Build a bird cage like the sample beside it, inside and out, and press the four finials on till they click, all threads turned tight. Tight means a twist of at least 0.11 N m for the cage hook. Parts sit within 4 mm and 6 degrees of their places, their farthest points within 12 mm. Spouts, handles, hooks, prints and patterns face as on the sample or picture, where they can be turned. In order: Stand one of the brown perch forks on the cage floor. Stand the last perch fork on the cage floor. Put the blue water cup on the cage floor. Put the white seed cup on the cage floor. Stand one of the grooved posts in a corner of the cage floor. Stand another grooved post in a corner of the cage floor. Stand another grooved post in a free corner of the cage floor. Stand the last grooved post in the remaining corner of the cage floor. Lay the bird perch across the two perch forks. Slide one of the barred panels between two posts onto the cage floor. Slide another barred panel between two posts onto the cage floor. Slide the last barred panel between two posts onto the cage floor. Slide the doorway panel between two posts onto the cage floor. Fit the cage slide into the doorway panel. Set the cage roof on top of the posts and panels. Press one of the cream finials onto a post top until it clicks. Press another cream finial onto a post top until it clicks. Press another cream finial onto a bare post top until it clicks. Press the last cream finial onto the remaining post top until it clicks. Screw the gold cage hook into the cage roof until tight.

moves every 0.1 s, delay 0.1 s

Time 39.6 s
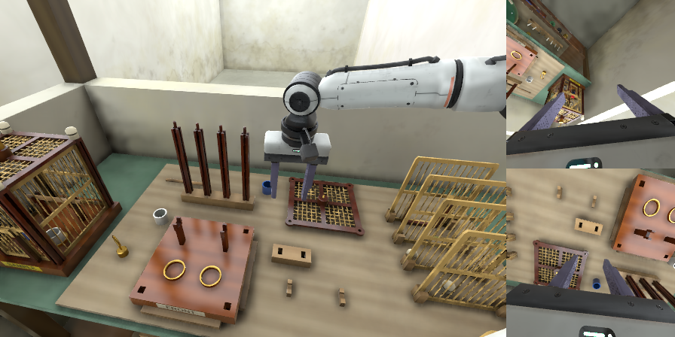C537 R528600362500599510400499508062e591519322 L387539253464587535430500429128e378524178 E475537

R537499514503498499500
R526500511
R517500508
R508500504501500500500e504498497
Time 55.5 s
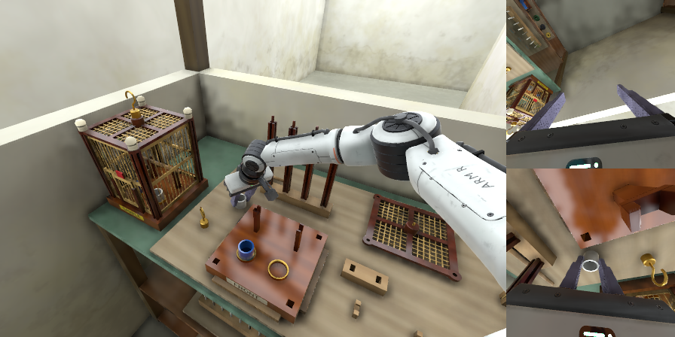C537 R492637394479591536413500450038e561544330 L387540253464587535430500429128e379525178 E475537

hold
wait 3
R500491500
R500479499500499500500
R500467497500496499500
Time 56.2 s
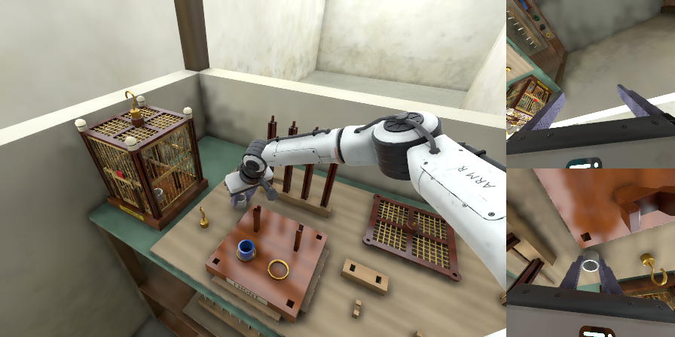C537 R492636394479591536413499450038e562544330 L387540253464587535430500429128e379525178 E475537

R501459494500494499500
R503454486499493500500e521473498
R504454477499492500500e525473496
R507460467500491500500e530475493
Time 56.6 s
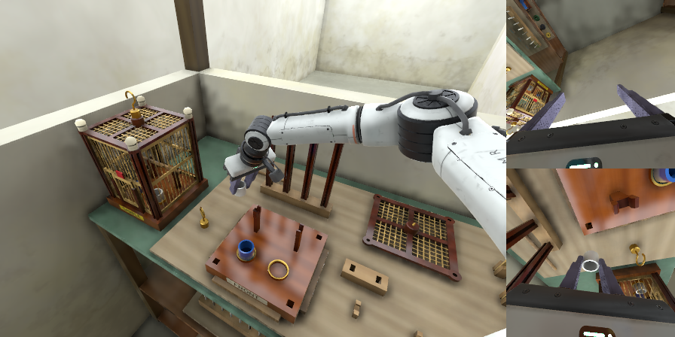C537 R493619391476591534418500443038e569534330 L387540253464587535430500429128e379525178 E475537

R509468459500491500500
R512476454499491500500
R515482451499491500500
R518490450499491499500
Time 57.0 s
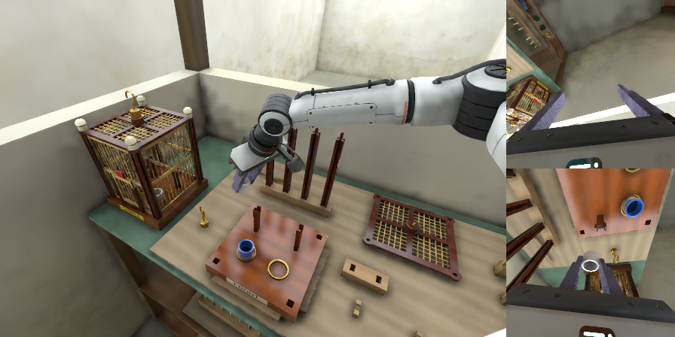C537 R497603374472591531426500433038e584525326 L387540253464587535430500429128e379524178 E475537

R520497449499491499500e532498485
R521508451499491500500e531502484
R522519454499491500500
R522529459499491500500
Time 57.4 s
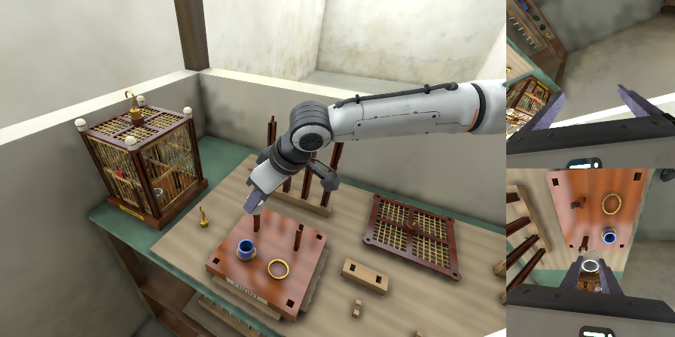C537 R505601352468591527436501423038e599524319 L387540253464587535430500429128e379524178 E475537

R520535465499492500500
R517535471499493500500
R514531476499494500500
R511523483500496499500
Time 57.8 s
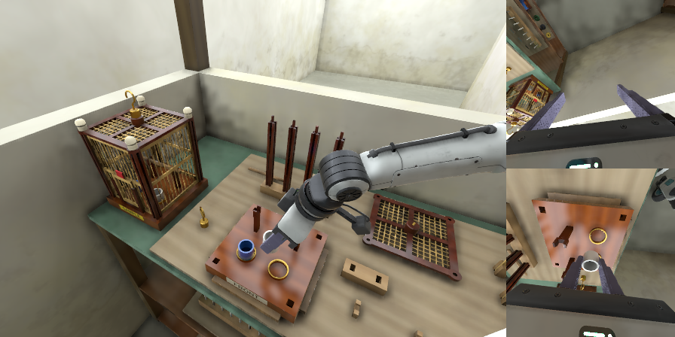C537 R514615336465591522446500416038e609532313 L387539253464587535430500429128e378524178 E475537

R507514490500498499500
R503507495
hold
hold
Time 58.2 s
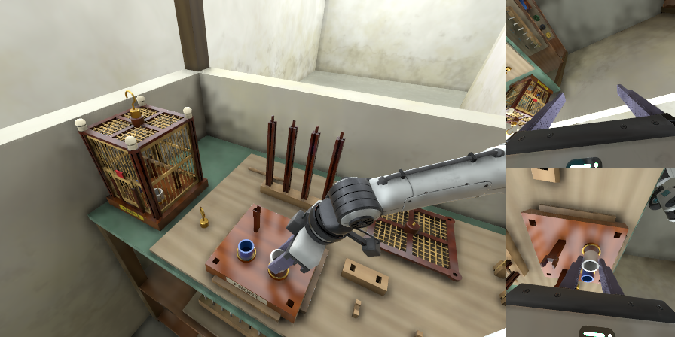C537 R518623331465591521450500414038e612535311 L387540253464587535430500429128e379524178 E475537

hold
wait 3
R501506500500499500500
R501513501e499501502
R501515501e495501504
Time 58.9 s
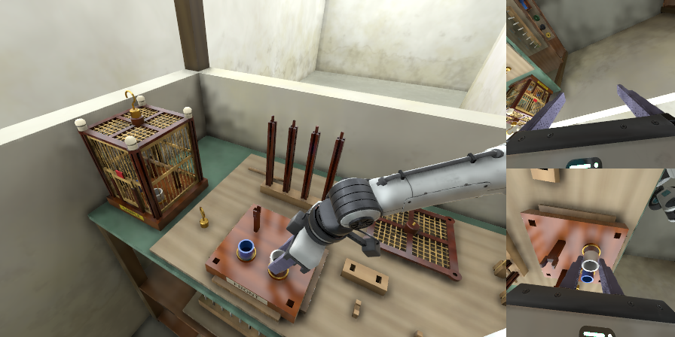C537 R518624331465591520450500413038e612535311 L387540253464587535430500429128e379524178 E475537

R500512500
R500507499
hold
hold
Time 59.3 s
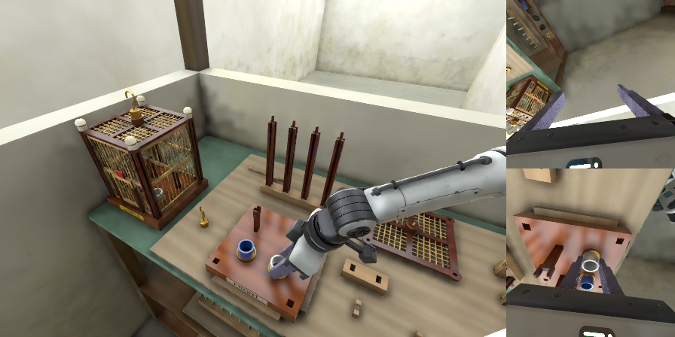C537 R518629331464591520450500413038e610536313 L387540253464587535430500429128e379524178 E475537

R500500500
hold
hold
hold
R500500500500500500511
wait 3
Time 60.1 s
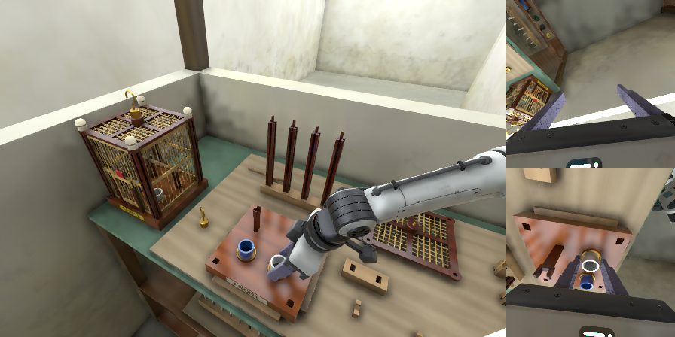C537 R518629331465591520450500413049e610536312 L387540253464587535430500429128e379524178 E475537

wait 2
R500492500
R500484501500502500500
R501478502501506501500
R501474504501511501500
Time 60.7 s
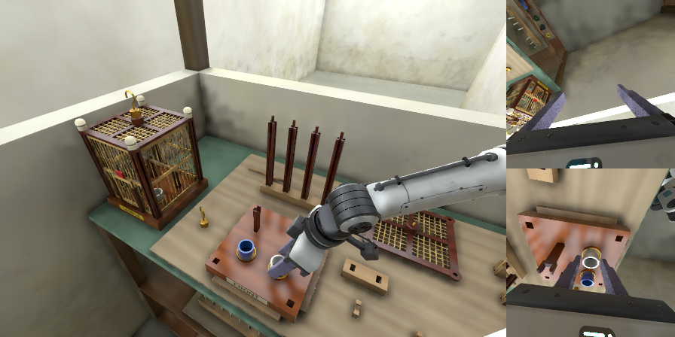C537 R518625331465591521449500414049e611535312 L387540253464587535430500429128e379524178 E475537

R500470507501514500500
R499466511502516500500
R499465515502517500500
R499467518501517500500e489484507
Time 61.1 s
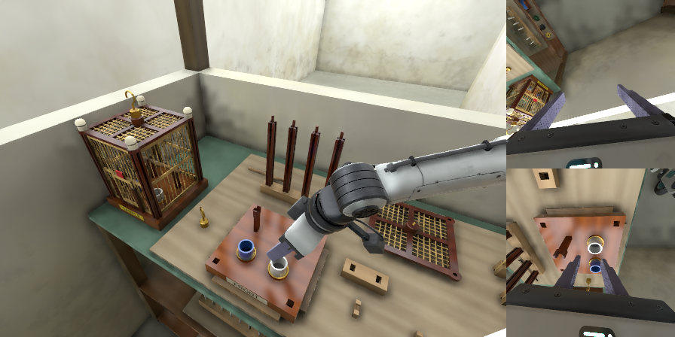C537 R518612334469590530433501426049e612532311 L387540253464587535430500429128e379524178 E475537

R498469522501518500500e487483509
R498470524502518501500e486485508
R498471526502517501500
R498473528501517500496
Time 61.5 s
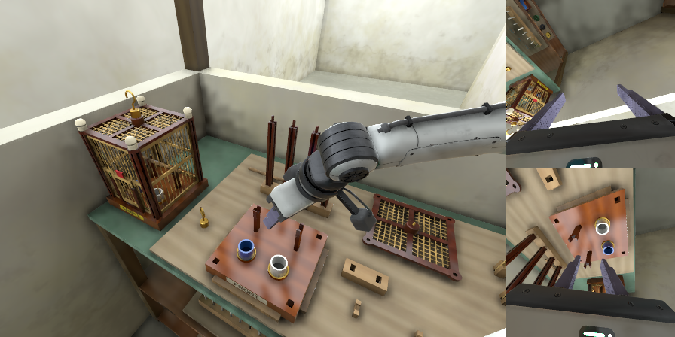C537 R517597344478589539415502447049e607525314 L387540253464587535430500429128e379524178 E475537

R497476529501517500500
R497477530502517500500
R498479532502517500500
R498481533502517501500e478487508
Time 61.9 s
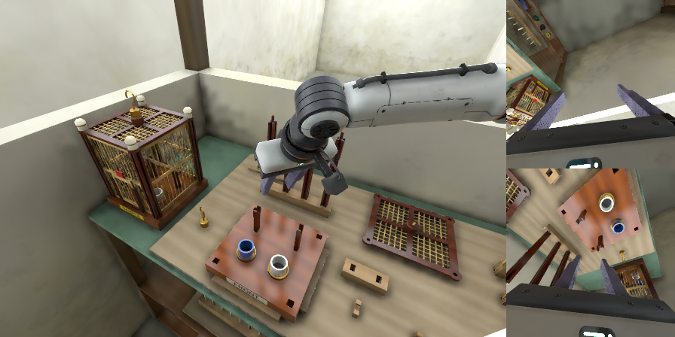C537 R516586356489589545404503472049e598519318 L387539253464587535430500429128e379524178 E475537

R498483534502517501500
R498484535503517500500
R497486535503517500500
R497486535502517501500
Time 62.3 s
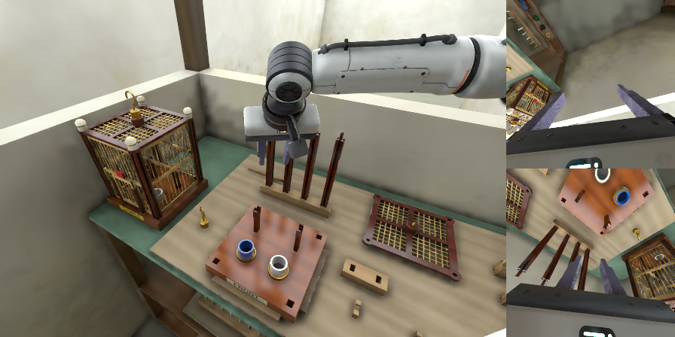C537 R515578372501587549400502498045e588515322 L387540253464587535430500429128e378525178 E475537

R498487535502517501500
R498488535502517500500e468494505
R498489535502517500500e465494504
R498489534503516500500
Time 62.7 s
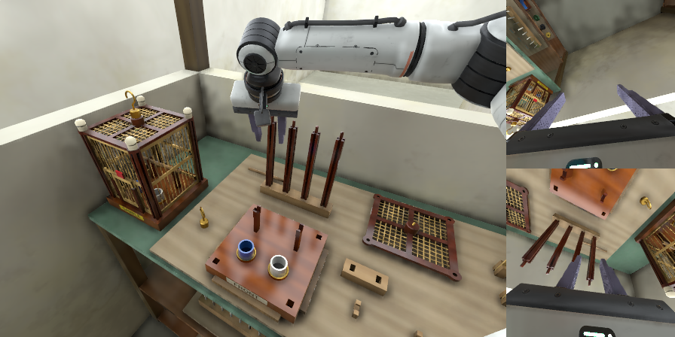C537 R514572387514586548403501525045e574513325 L387540253464587535430500429128e378524178 E475537

R498492529503514500500
R499493524502511500500
R499495517501507501500
R499497511501505501500
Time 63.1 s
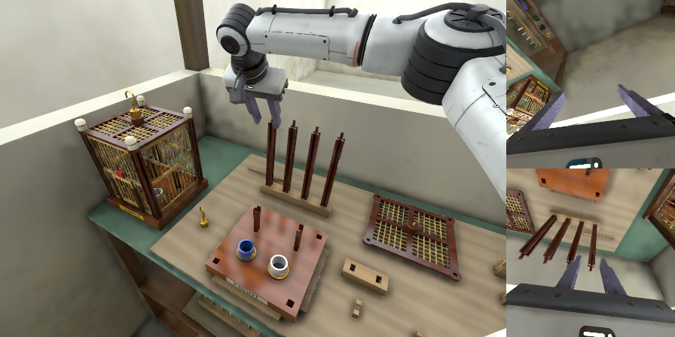C537 R513568400524585546411501546045e559513326 L387540253464587535430500429128e379524178 E475537

hold
hold
hold
hold
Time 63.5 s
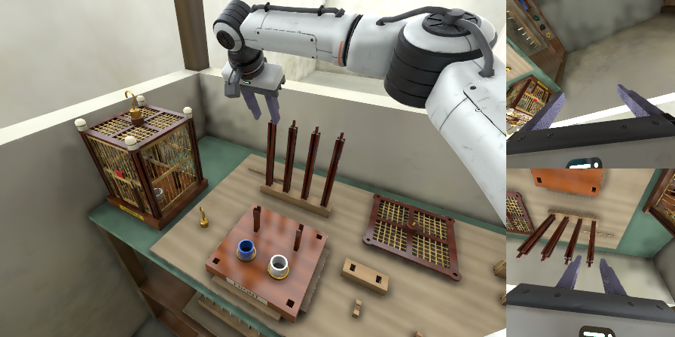C537 R513567403526585546413500550045e555514327 L387540253464587535430500429128e379524178 E475537

R500500501
hold
hold
hold
R502506503
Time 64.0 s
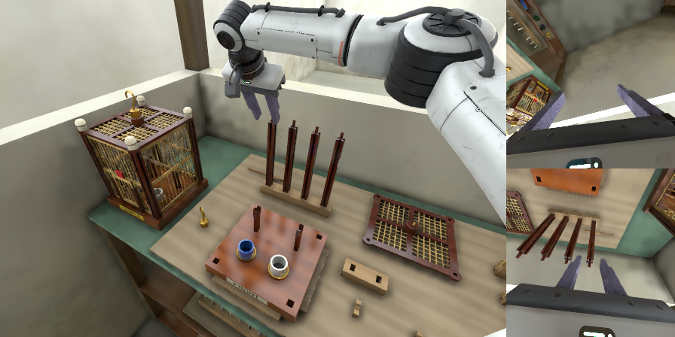C537 R513567403526585546413499549045e555514327 L387540253464587535430500429128e379524178 E475537

R504514508501500499500
R507521512
R508525514
R509527515
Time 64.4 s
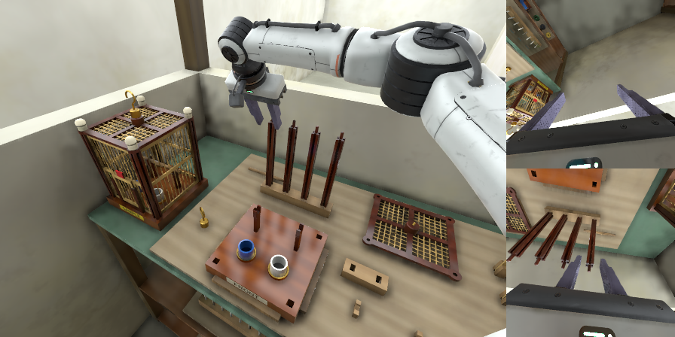C537 R515574407526585546413500550045e555517327 L387540253464587535430500429128e379524178 E475537

R508526514
R507521512
R505516509
R503512506500500500500
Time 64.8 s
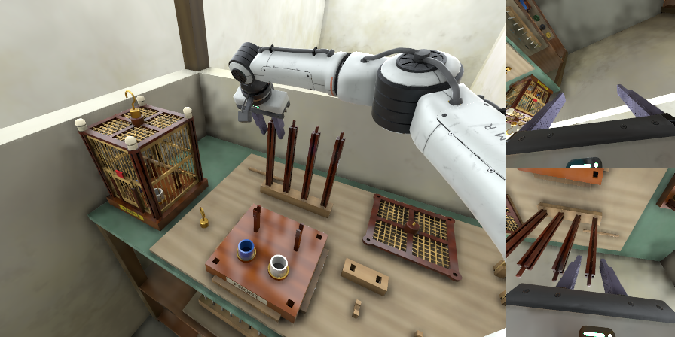C537 R519585413526585546413500550045e554524329 L387540253464587535430500429128e379524178 E475537

R502508504e496501500
R501504503
hold
hold
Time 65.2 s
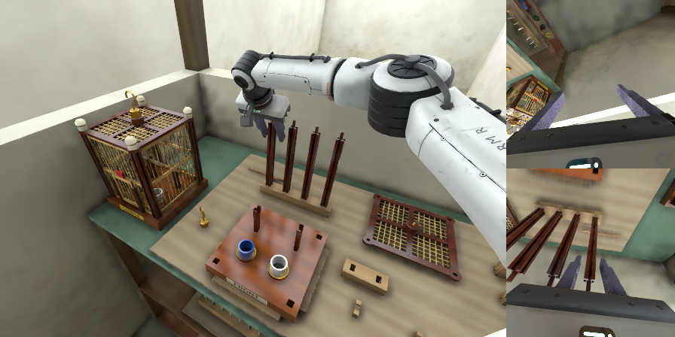C537 R519588415527585546413500550045e553525329 L387540253464587535430500429128e379524178 E475537

R500500499500500500460
R500500500500500500460
R500500500500500500460
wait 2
R501500500500500500471
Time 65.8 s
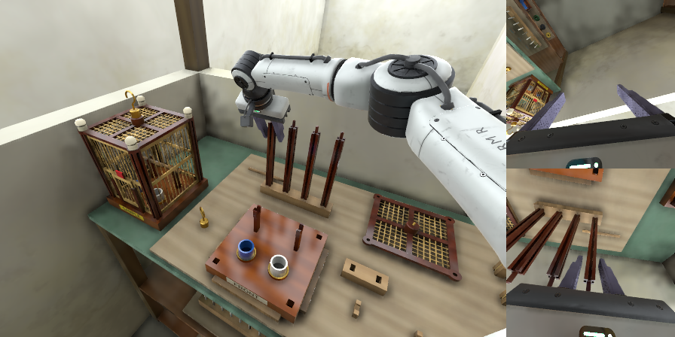C537 R519588415526585546413500550029e553525329 L387540253464587535430500429128e379524178 E475537

hold
hold
hold
hold
R500491500
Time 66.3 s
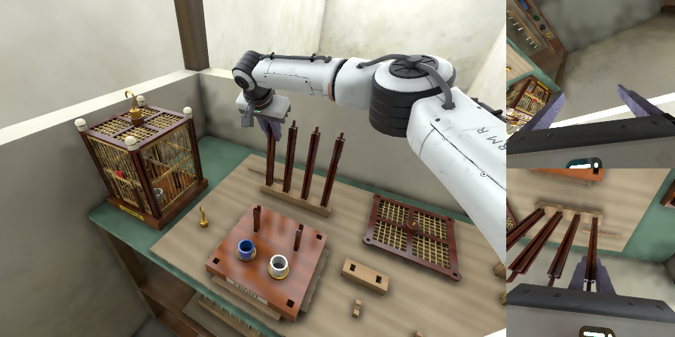C537 R520588415526585546413500550019e554525329 L387540253464587535430500429128e379524178 E475537

R499482499
R496475494
R492473486
R486478471
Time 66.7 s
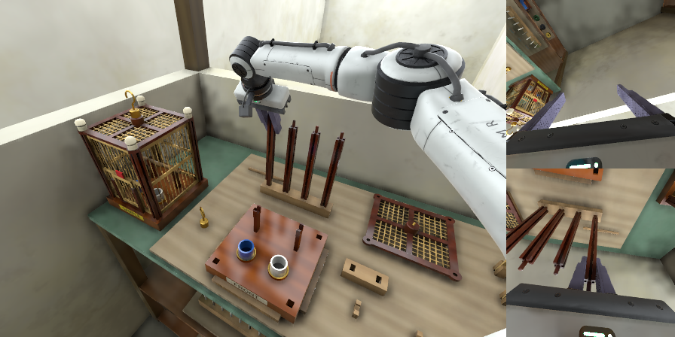C537 R518580413527584547413500549019e554522328 L387540253464587535430500429128e378524178 E475537

R481484461
R478489457e504484496
R477491456
R477493455
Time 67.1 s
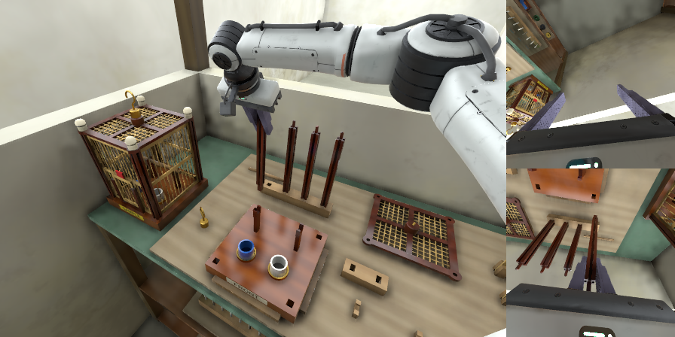C537 R510573396526584547413500549019e557515327 L387540253464587535430500429128e378524178 E475537

R476495455
R476496455
R476497455e486490495
R476498456e483490495
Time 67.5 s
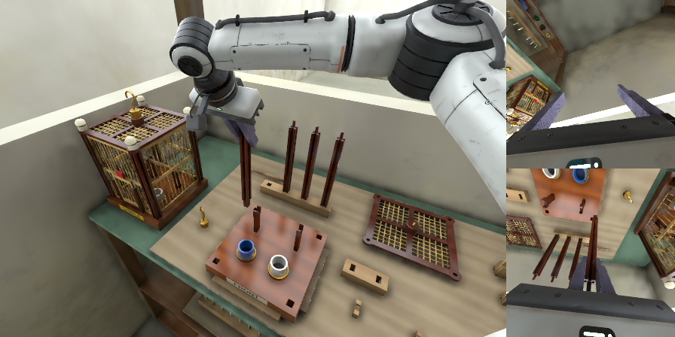C537 R499571376526584547413500549019e555511326 L387540253464587535430500429128e379524178 E475537

R477498455e482493495
R478499455e481495495
R479500456e480495494
R481500460e480492492
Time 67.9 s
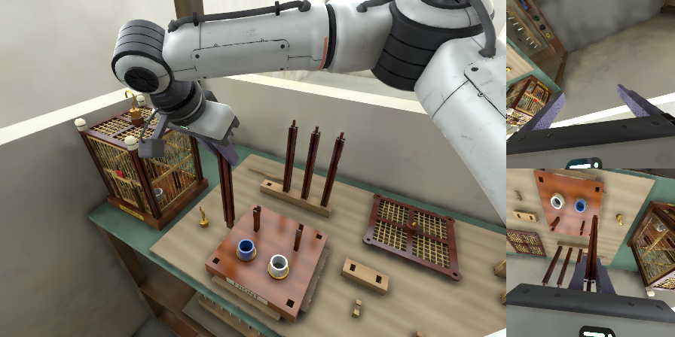C537 R489570355526584547413500550019e548507323 L387539253464587535430500429128e379524178 E475537

R484501465e481487489
R489501475e486489491
R493500484
R496500492
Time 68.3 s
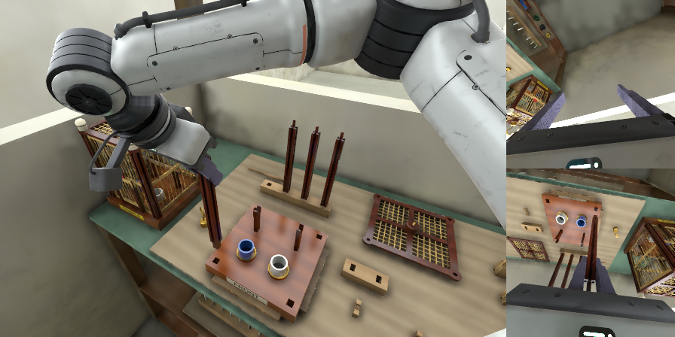C537 R483570342527584547413500550019e540503319 L387539253464587535430500429128e379524178 E475537

hold
hold
hold
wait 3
R500506500
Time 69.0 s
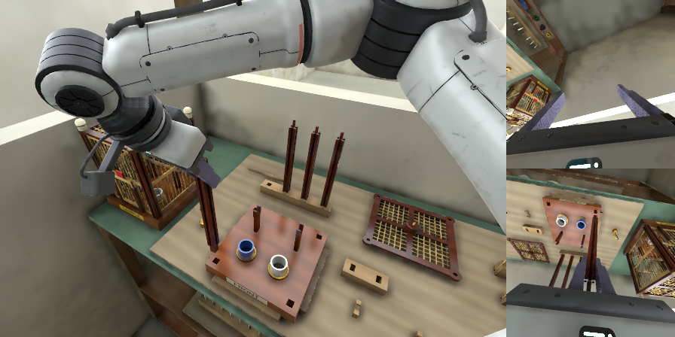C537 R483570341526585546413500550019e539503319 L387539253464587535430500429128e379524178 E475537

R500513500
R500516500500501500500
R500516499
R500514499
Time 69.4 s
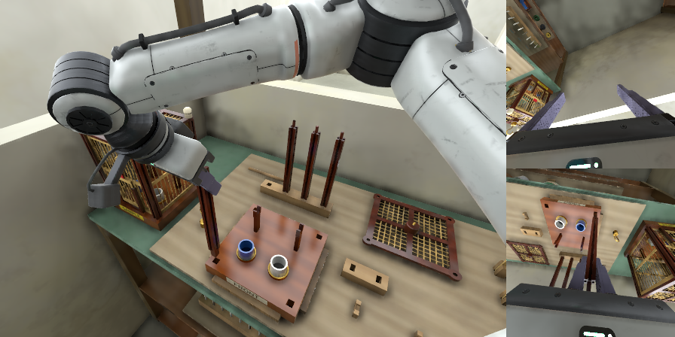C537 R483576341527585546414500550019e538505320 L387539253464587535430500429128e379524178 E475537

R500510500
R500505500
hold
hold
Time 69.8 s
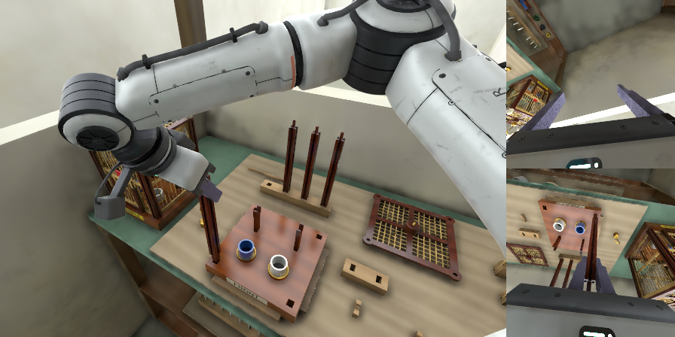C537 R483579341527585546414500550019e537507320 L387539253464587535430500429128e379524178 E475537

hold
R500501499
R500502499500499501500
R499505499
R500508500500500500500
R500513500
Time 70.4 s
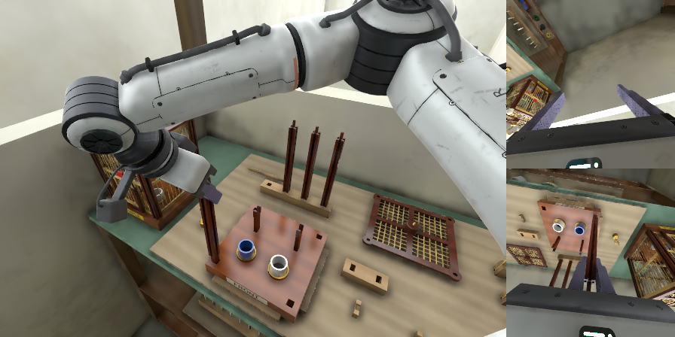C537 R483581340526585546413499550019e538508321 L387539253464587535430500429128e378524178 E475537

R500517500e497505501
R500522500
R500523501
R500517501
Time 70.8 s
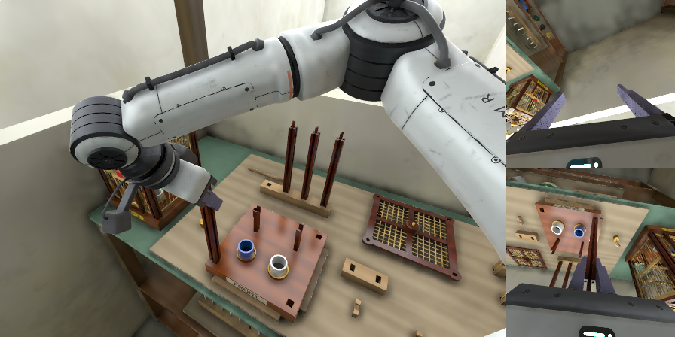C537 R483586341526584547413499550019e536510322 L387540253464587535430500429128e378524178 E475537

R500510500
R500510500
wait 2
R500506500
R500502500499500501522
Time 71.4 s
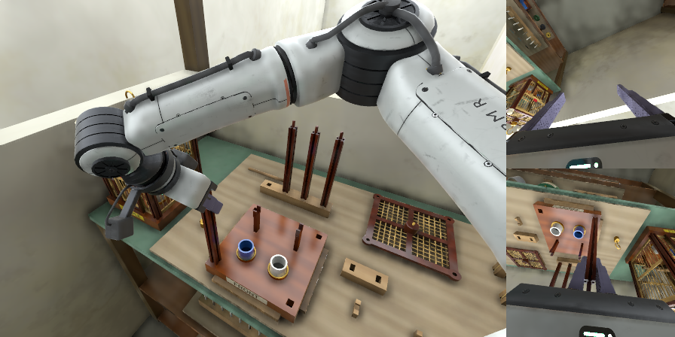C537 R482587341527584547413500550019e536511322 L387540253464587535430500429128e378524178 E475537

R500501500
hold
hold
hold
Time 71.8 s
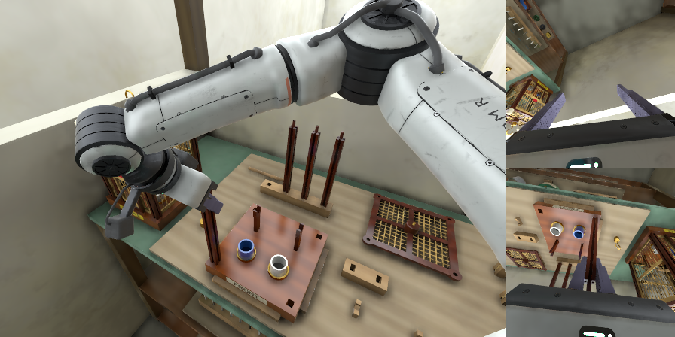C537 R483587340526585546413500550028e536511322 L387539253464587535430500429128e378524178 E475537

R500500500500500500500
hold
hold
R500490500
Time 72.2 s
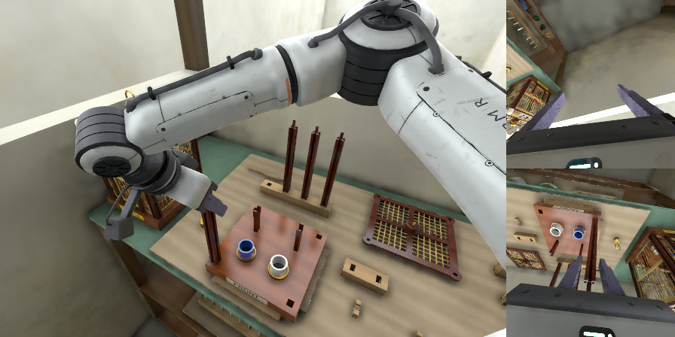C537 R483588340526585546413500550041e536511322 L387539253464587535430500429128e379524178 E475537

R500478500
R500466500
R501457501e506478492
R503450502e508469487
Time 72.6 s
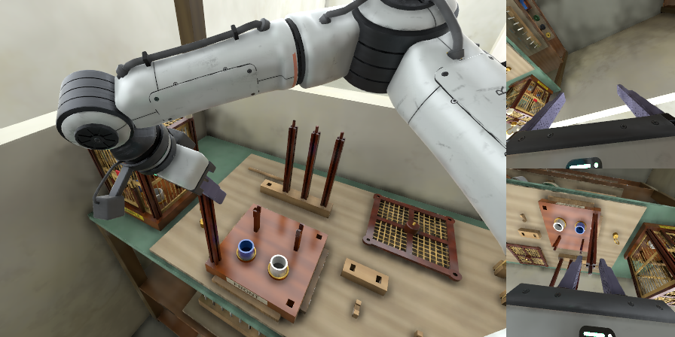C537 R483576340526585546413500550041e538507320 L387539253464587535430500429128e379524178 E475537

R508449505e512468486
R519460514499500500500e523478493
R531475523499500501500e535491502
R540492528498500501500e542501507
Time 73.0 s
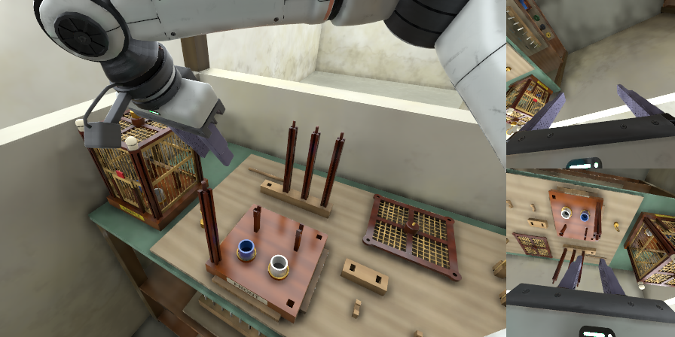C537 R489557345526585546413499550041e545495316 L387540253464587535430500429128e379524178 E475537

R544505529498500501504e544507508
R545510528498500501500e544510507
R546510526498500501500e544511504
R547511524498500501500e544513501
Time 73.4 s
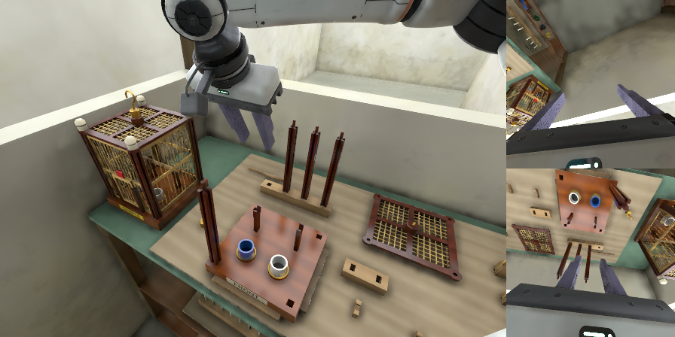C537 R508558357524587543413499550045e564497319 L387539253464587535430500429128e379524178 E475537

R548510523e543514499
R548509523498501500500e541514496
R547510523498501501500e538515494
R548510523498500501500e536516492
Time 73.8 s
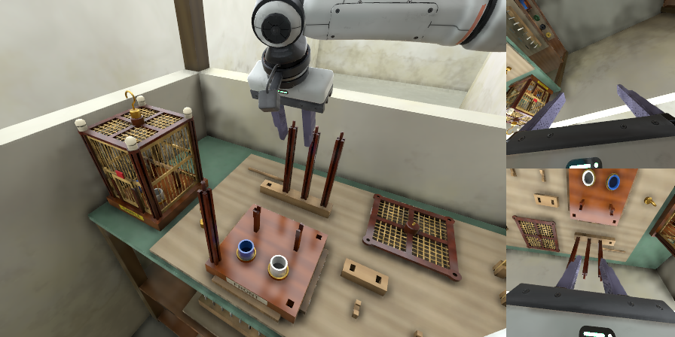C537 R530563368522589540413500550045e584503319 L387540253464587535430500429128e378524178 E475537

R547509522498500501500e533516491
R544508521e527514491
R538507519499500500500
R527505514499500500500
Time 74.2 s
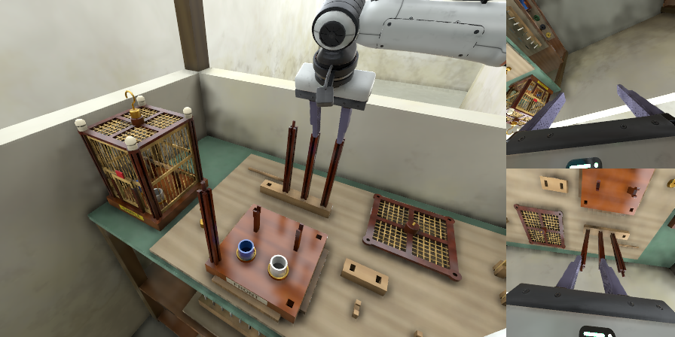C537 R550567378521590537413499550045e599510315 L387540253464587535430500429128e378524178 E475537

R517503509
R508501504
hold
hold
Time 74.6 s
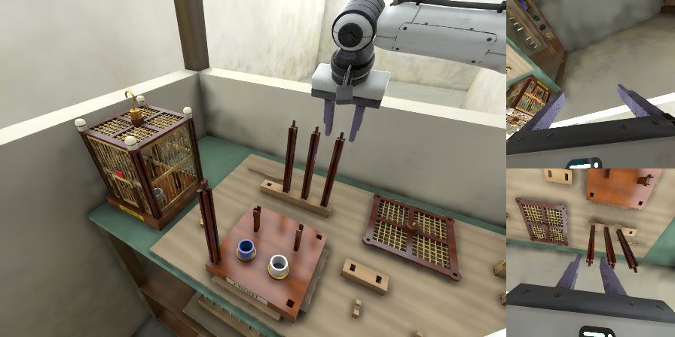C537 R556568381521591537413500550045e603513313 L387540253464587535430500429128e378524178 E475537

hold
R500500500
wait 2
R502509504
R504519507
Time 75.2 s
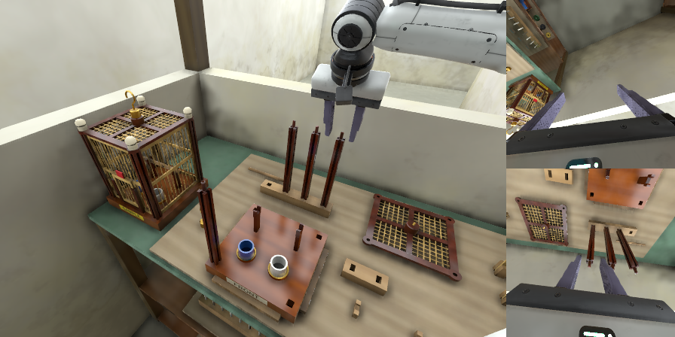C537 R556568381521591537413500550045e603513313 L387540253464587535430500429128e379524178 E475537

R507528511
R508533513
R507531512e499507503
R506526510
